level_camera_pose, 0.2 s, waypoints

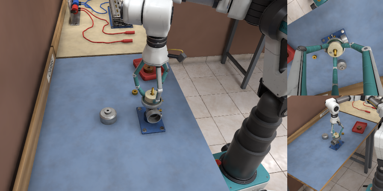R 50 519 602, 0 100 0, -70 0 -71, 47, tips 0 -30 199, 26 15 199, -26 15 199. Camera 647, 3 66 75, 100 -4 0
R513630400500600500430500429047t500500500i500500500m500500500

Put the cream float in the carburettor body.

R512631401500600500430500429033t500507499i490494497m510494497
